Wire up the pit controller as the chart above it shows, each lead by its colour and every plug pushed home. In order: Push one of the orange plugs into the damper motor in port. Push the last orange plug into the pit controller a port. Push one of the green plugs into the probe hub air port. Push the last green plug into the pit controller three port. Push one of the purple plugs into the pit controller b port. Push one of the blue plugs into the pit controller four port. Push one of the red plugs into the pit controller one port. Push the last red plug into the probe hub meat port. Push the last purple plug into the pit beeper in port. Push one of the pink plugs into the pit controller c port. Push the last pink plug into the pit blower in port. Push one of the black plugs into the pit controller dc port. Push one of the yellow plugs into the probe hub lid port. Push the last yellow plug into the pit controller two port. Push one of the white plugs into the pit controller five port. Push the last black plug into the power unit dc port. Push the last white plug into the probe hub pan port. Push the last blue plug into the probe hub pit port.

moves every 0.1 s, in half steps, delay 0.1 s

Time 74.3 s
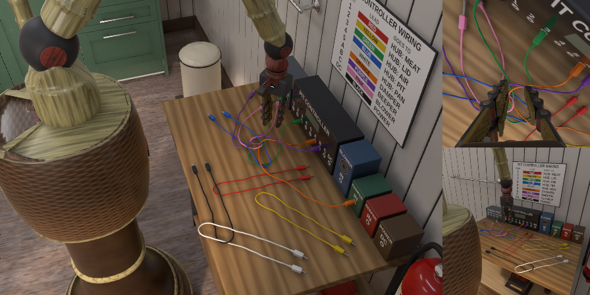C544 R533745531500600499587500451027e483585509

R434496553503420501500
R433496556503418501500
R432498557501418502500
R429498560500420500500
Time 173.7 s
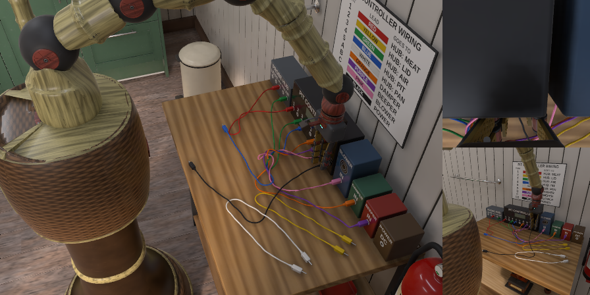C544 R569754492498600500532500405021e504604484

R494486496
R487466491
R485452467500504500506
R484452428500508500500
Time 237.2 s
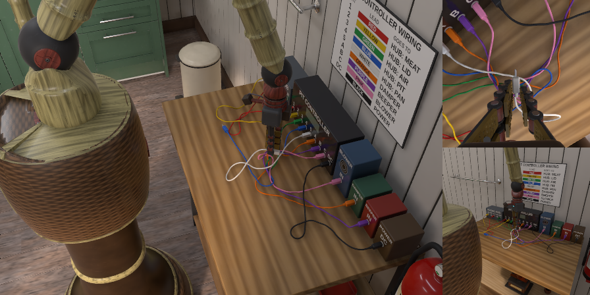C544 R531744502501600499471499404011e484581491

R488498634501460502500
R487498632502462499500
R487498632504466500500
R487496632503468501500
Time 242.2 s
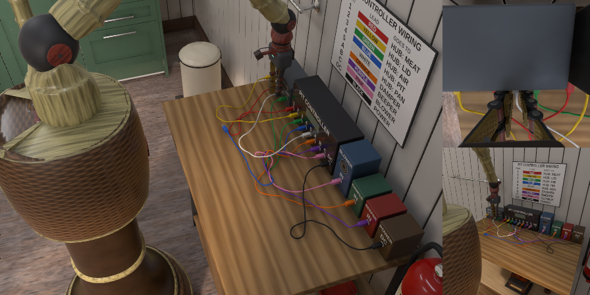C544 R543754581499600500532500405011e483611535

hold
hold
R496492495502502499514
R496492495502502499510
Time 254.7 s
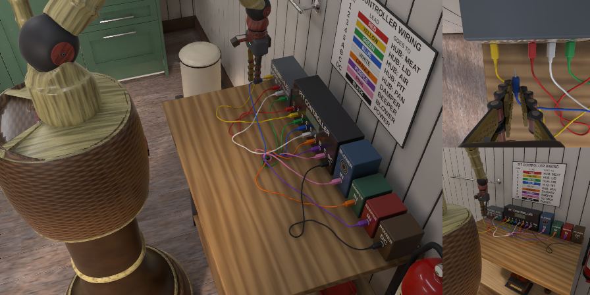C544 R524748592500600500531500405011e472602542

R508502503
R508502503500502500500
R505504502
R508502503
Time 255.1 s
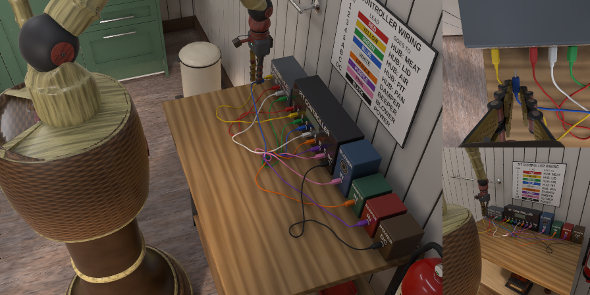C544 R526750593500600500530500405011e473604542

R508502503
R507502501
R507504501
R510502502
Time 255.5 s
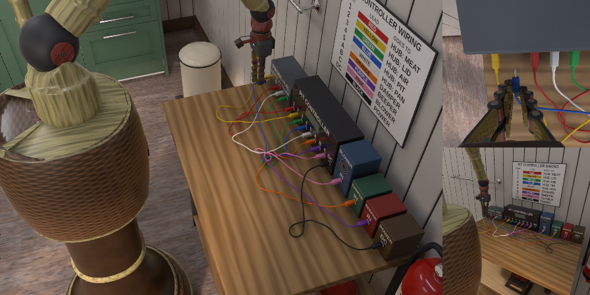C544 R527751594500600500530500405011e474607543

R510502502
R507502501
R506504499
R506502499
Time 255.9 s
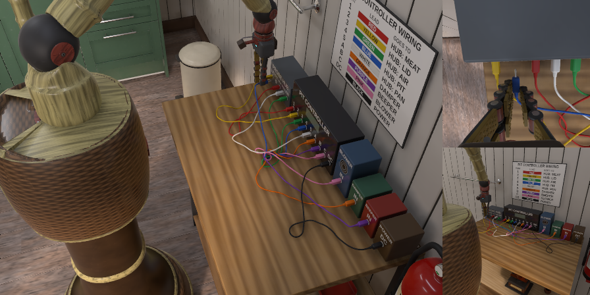C544 R530753595500600500530500405011e475609543

R507502501
R506502499
hold
hold
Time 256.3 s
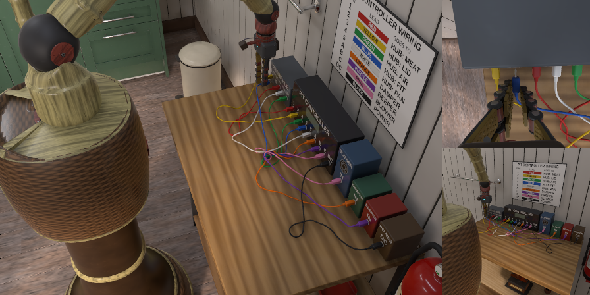C544 R531754595500600500530500405011e475611543

hold
R497494499
hold
hold
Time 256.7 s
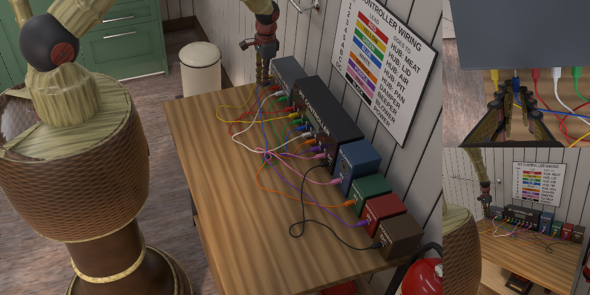C544 R531754595500600500530500405011e476611543

R499496498
R504496500
R509496500
R512496501500498500500
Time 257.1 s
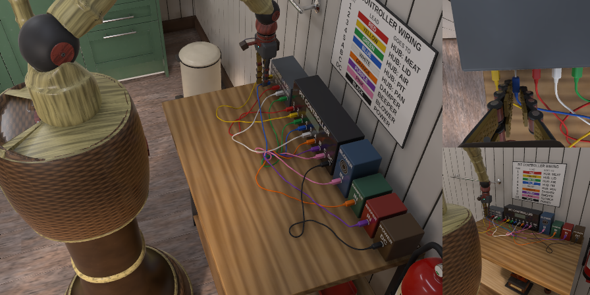C544 R532754596500600500530500405011e476612543

R512494501
R509494500
R509496500
R510496502
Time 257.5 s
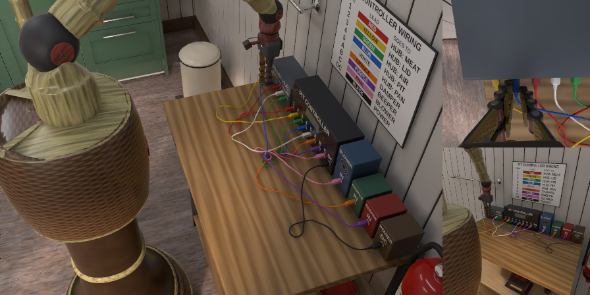C544 R534754596499600500531500405011e477613543

R512494503501500497500
R512494503
R512494503
R515494504
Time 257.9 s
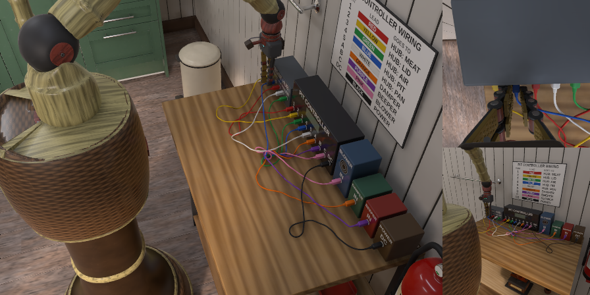C544 R536754597500600499531500405011e477615543

R518494505
R520494506
R520494506
R522494505
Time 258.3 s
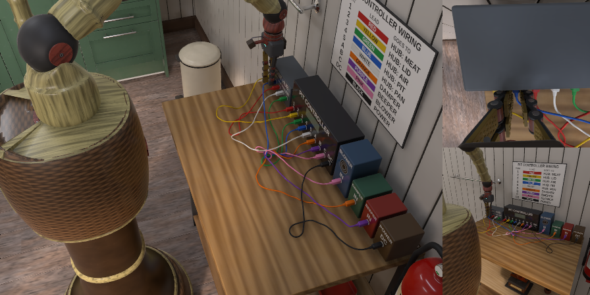C544 R537754597499600499531500405011e478617543

R499496498500500500500
R499496498503500496500
hold
hold
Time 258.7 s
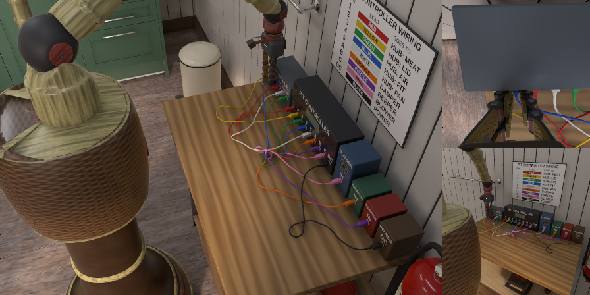C544 R537754597499600500531500405011e478617543

hold
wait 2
R496494497501502497500
R495494498
R494494496
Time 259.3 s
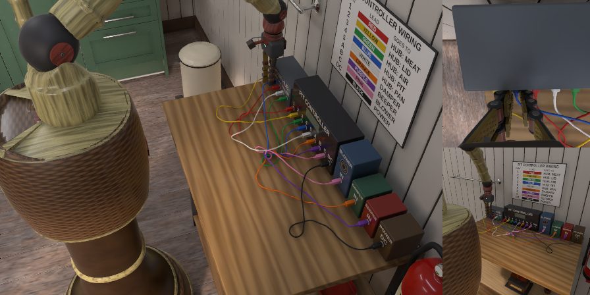C544 R537754597499600500531500405011e478616543

hold
hold
R496494497
hold
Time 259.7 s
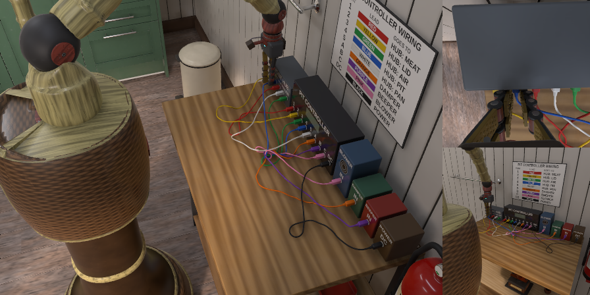C544 R537754597500600500531500405011e478615543

hold
hold
R496494497500500500514
R496494497500500500510
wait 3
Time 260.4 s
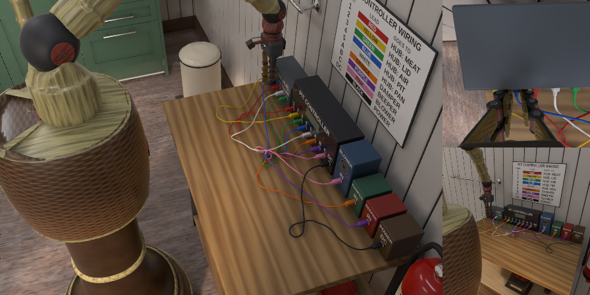C544 R537754597500600500531500405015e477615543

hold
R496490495
R486468493
R469444490
